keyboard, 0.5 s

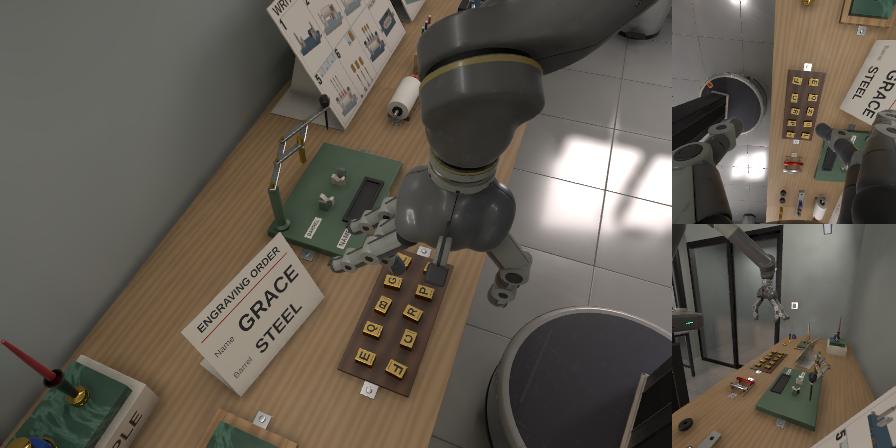R 93 507 317, 0 100 0, -93 0 37, 99, tips 0 -68 176, 30 120 161, 0 54 178, -30 120 161. Camera 1597, -5 78 62, 100 6 0

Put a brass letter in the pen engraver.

> d11 f43 w25 e51 x39 thumb 0 14 0 middle 0 -18 -18
